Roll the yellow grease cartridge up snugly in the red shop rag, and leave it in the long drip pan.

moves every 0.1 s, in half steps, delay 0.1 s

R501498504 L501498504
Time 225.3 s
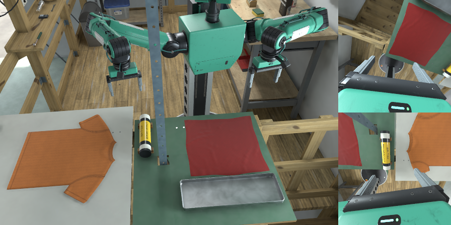C544 R449700487500600499403500475110e410664571 L595701494500600501403500474110e661660558

B501500495
B503498483
B506496466
L496500501 B510494450
B512492439
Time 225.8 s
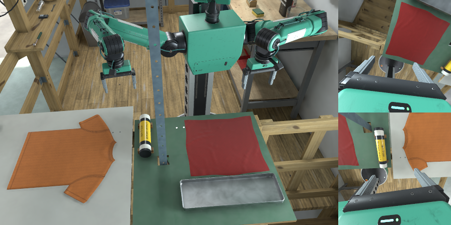C544 R439700493500600499402500482110e407664577 L585701489500600501402500481110e657660551

B513491433
B512490431
B512490434
B511491443
B509493456
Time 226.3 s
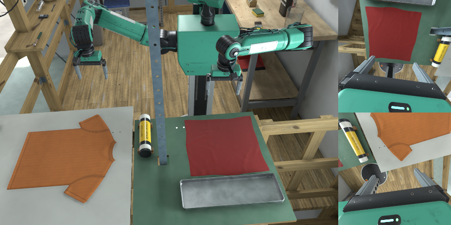C544 R405701516500600499400500506110e395664605 L546701478500600501400500505110e631660521

B505496472
hold
hold
hold
hold
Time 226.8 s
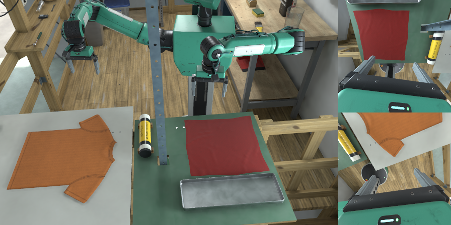C544 R397700525500600499401500513110e392664616 L536701477500600500401500512110e620660511

hold
hold
hold
hold
hold
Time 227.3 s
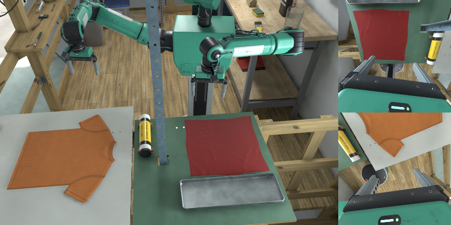C544 R397700524500600499401500513110e392664616 L535701476500600501401500512110e620660511

hold
hold
hold
R501498504500502500500
R496498508497504500500
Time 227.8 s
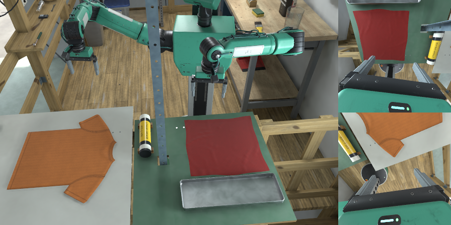C544 R397700524500600499401500513110e392664616 L535701476500600501401500511110e620660511

R491500511496506498500
R487500516496508498500
R483502517496512498500
R481504518495514496500
R479508519495516493500
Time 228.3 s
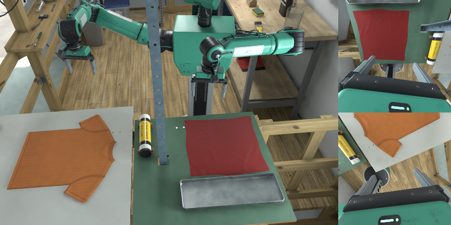C544 R393701527502600496402503520110e390668620 L535701476500600501401500511110e620660511

R479510522495516493500
R478514520494518495500
R478518518493518493500
R481520515493518490500
R485524510493518490500
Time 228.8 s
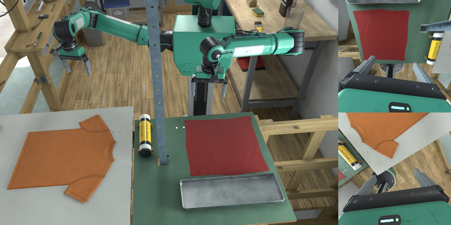C544 R386705532508599489407511535110e386680625 L535701476500600501401500511110e620660511

R491526504493518490500
R496528498495518489500e485566493
R503528491494518487500e486570483
R509528482494516487500e487572475
R516526474495512489500e489570464
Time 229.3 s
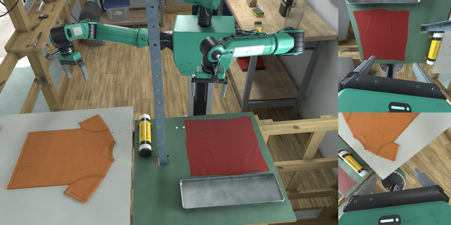C544 R384713530517597481416524549110e382698625 L535701476500600501401500511110e620660511

R526526464496510491500e492574454
R538534454498504490500e495570440 Le494498499
R555548439499496488500e497564426
R575562426502486489500e501560411
R592568419504478492500e507548405
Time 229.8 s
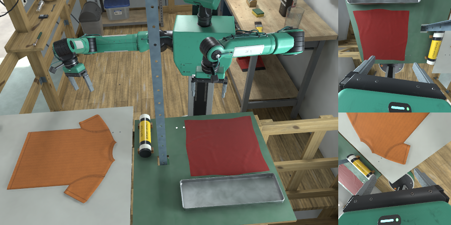C544 R393723518526594479421533551110e380715613 L535701476500600501401500511110e620660511

R600564420504476495500e512538409
R608554427503474498500e515520406
R611546435504474502500e520512406
R613536438502474506500e522502406
R610530445503474508500e527490406
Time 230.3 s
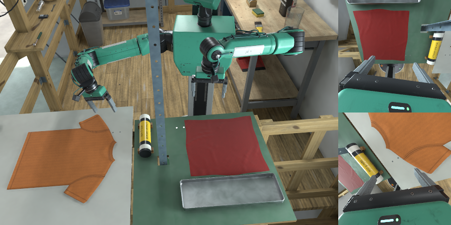C544 R420739497531594490412533533110e383723589 L535701476500600501401500511110e620660511

R603524452502474510500e529484412
R598518459501474512500e530474418
R590514469500476514500e532470424
R579510474499480516500e532464431
R571510480499482516500e531460439
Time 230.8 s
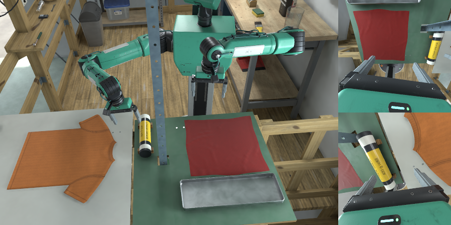C544 R446745486522598499403522513110e391718567 L535701476500600501401500511110e620659511

R562508484499482516500e530462445
R551504486499484516500e532462451 Le496500498
R542504490499486516500e529466458
R534502493500490514500e526468464
R528502495499492513500e522470472
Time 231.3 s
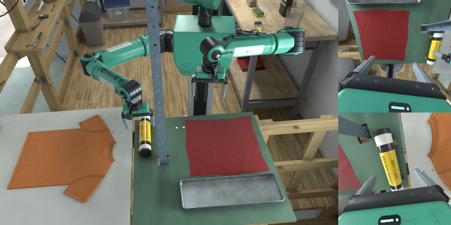C544 R459748481507600500400507498110e398708554 L535701476500600501401500512110e620659511

R521500495499492508500e520478476
R515498497499494506500e516484481
R510498500499498506500e512488486
Re507494493
R504498502
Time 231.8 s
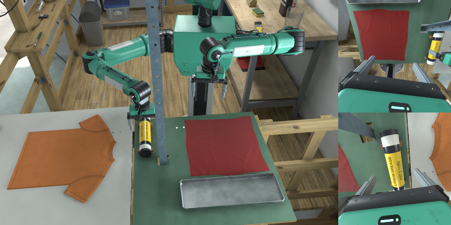C544 R463748480500600500400500494110e402702549 L535701476500600501401500511110e620659511

R501498502500498500500
hold
R501498502500500500500
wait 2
R503496505
hold
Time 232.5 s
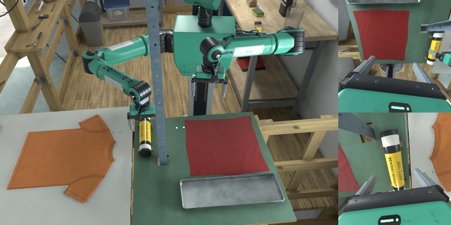C544 R463748480500600500400500493110e402701549 L535701476500600501401500511110e620660512

hold
hold
R500520503500500500478
R496544505
R496560505500502500500
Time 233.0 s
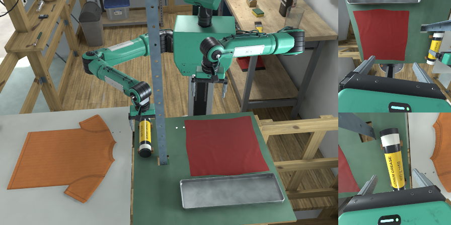C544 R463751480500600500400500493091e402702549 L535701476500600501401500511110e620660512

R498562504
R501554504
R502538503500500500460e502514496
R502518503500500500460e504504495
R501506502498500501460e504502495
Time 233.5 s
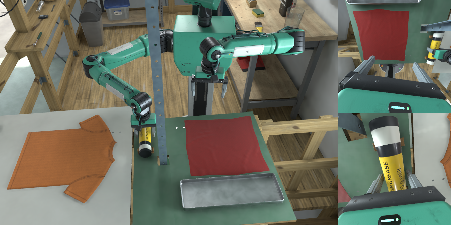C544 R463765481500600500400500494056e401708550 L535701476500600501401500512110e620659511

R501502502498500501490e502502496 Le496512498
R501502502500500500490
R501502502500500500490
hold
hold
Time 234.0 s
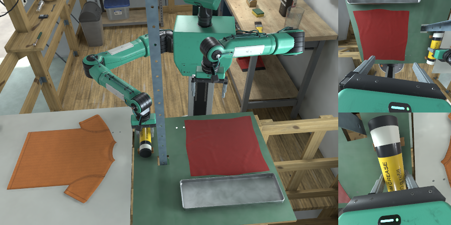C544 R463765481500600500400500494054e401708550 L535701476500600501401500511110e620660511

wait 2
R500486517 L517510507500484500460
R502468535498502501500 L535522515500468500460
R520446550498514501500 L554532526500462500460
R543436558500524500500 L566538532498462501460
R568450548500534500500 L572544533498460501474e570510517
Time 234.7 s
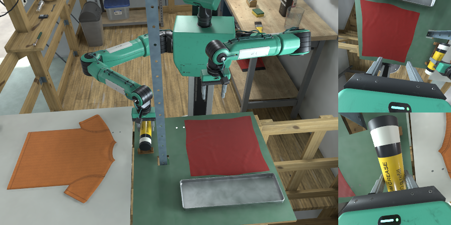C544 R465759488500600500400500501054e399706553 L542706480501600501401501490070e627661513

R588470529500538500500 L571546531500460500500e567510519
R598488515500538500500 L568546528501462502500e565512520
R599492506500538500500 L568546528501462502500
R600494501500540500500e565486435 L569546532500462500500
R600494493500540500500e570486436 L569544532500462500500
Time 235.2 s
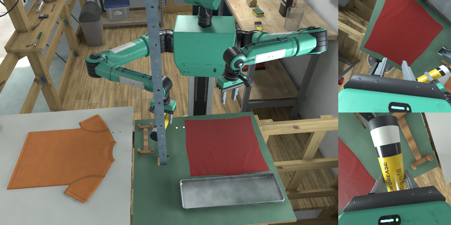C544 R488754494499600500406499535054e408702543 L560719487500600500411500455044e646663519

R598496483499538498500e576490437 L568544531500462500500
R595498472499538498500 L568544531502462499500
R591498466497538500500 L566546532500460500500
R590498464498538501500 L566546532500460500500
R589498463500538500500 L566544532500462500500
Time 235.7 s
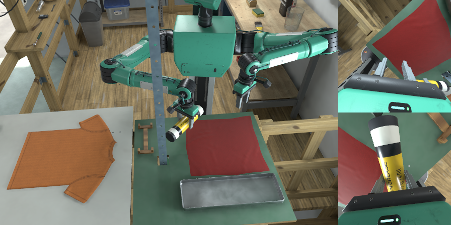C544 R513754487499600500425499566054e428700527 L578732495500600500432500426044e664669527

R590498462499540498500e590498457 L565546530500462500500e555528540
R589498463497540500500e590494464 L565546530500462500500
R589498463497538500500e596496467 L565542530500462500500
R590502464499538498500e597502471 L558538528500462500500
R588504468499538498500 L548532523500462500500
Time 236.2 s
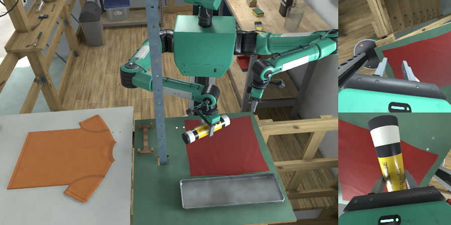C544 R537755476500600501454499589054e452699516 L596744503499600500462499408044e679678539

R576512476497538500500 L534524518500462497500
R563518485497540500500 L523516516500464497500
R544518494499540498500 L510508510500478500500
R530514501499536498500 L502500506500492500500
R514506502500522500500
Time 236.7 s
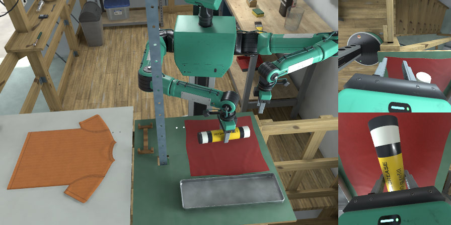C544 R555759471500600501489499599054e471701512 L603750506500600500489500401044e686684546

hold
hold
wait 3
R495496503 L498496504
L496496505
R495494503
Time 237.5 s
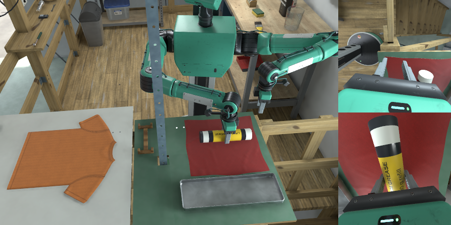C544 R556760471500600501495499600054e473702512 L603749506500600500489500401044e686684546

hold
hold
R500514503
R500530503e506514498
R498532504
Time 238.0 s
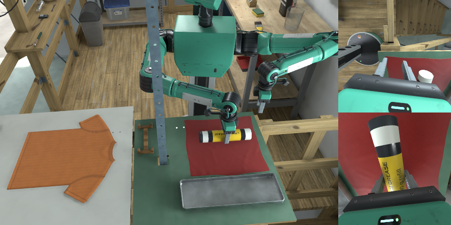C544 R556761471500600501495499600054e473703512 L603749506500600500489500401044e686684546

R497522502497500500524
R498510504
R498500504500500500500
hold
hold
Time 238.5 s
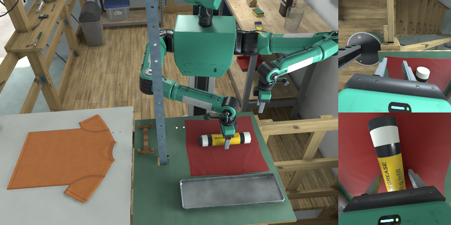C544 R556767471500600500495500600078e473705512 L603749507500600500489500401044e686683546

hold
hold
R497474502
R495446503
R486420512
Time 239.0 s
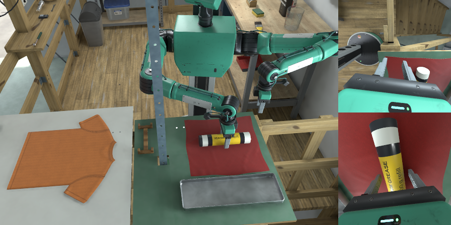C544 R556764471500600500495500600078e473704512 L603749506500600500489500401044e686684546

R474412526500500500466e474448508
R447434547e443456513
R426468566500498500500 L495498503
R415492577500494500500 L483502504
R413498578500492500500 L467508506
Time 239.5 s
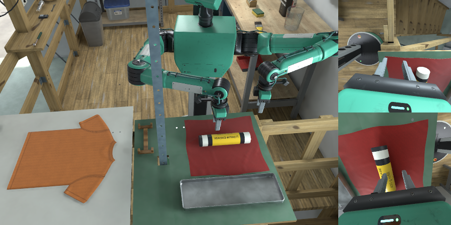C544 R544749482500600500494500600044e460694515 L603749507500600500489500401044e686684546

R416500578501492502500 L454518508
R417506577503490500500 L448530509e460482453
R426528569503490500500 L455542509
R438552558500490500500 L466550507
R464570535500490500500 L482552505
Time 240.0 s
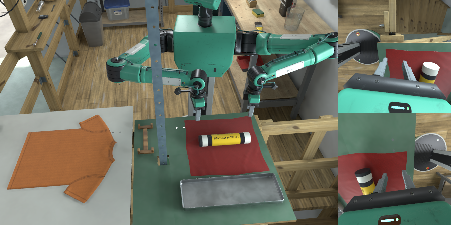C544 R523753501500600500485500599044e436696523 L592757508500600500489500401044e678680536

R485574517502490499500e483538504 L492548503
R499560506 L498542501498498501500
R500544503 L500540503
R500532503 L500532503
R500524503 L498522501e493508490
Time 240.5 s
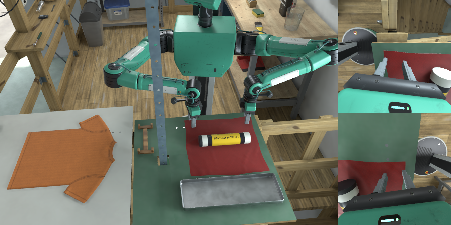C544 R520769504500600500480500598044e431704525 L590770508500600500490500401044e675685531

R500512503 L498512501e495500493
hold
R498510501
hold
R498510501498500501490 L500506503500500500490
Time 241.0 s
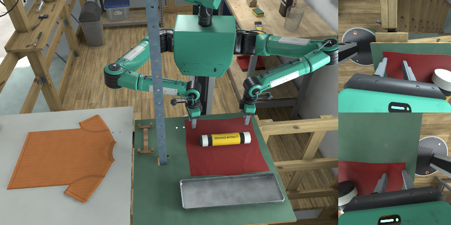C544 R520770504500600500480500598043e431705524 L590771508500600500489500401044e675685530

R498510501498500501490 L500508503500500500490
R498510501500500500490 L500508500498500501490
R498510501500500500490 L500508500498500501490
R498510501500500500490 L500508500498500501490
R498510501500500500490 L500508500500500500490
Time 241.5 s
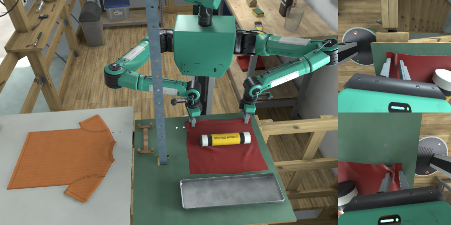C544 R520770504500600500480500598022e431706524 L590771509500600500489500401024e675685530

R498510501500500500490 L500508500499500498490
R498510501498500501493 L500508500497500500493
R498510501498500501494 L500508500498500501493
hold
hold
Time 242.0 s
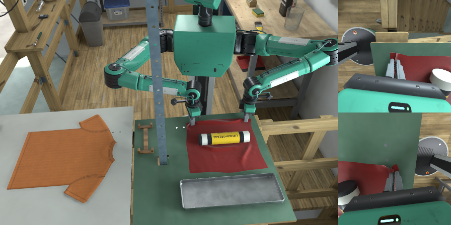C544 R520770504500600499480501598004e431705524 L590771508500600500489500401005e675685530

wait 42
L501506502
hold
hold
R497500507 L501498509
R498492514 L501490516
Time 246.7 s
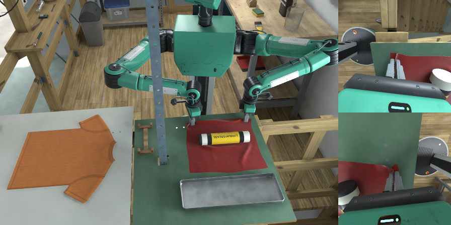C544 R520770504500600499480501598004e431705524 L590771508499600500489500401004e675685530

R497486527500500500495 L499486527500500500495
R496486537 L498486536
R497490534 L498490536
R497494524 L498492526
R498496514 L498496514
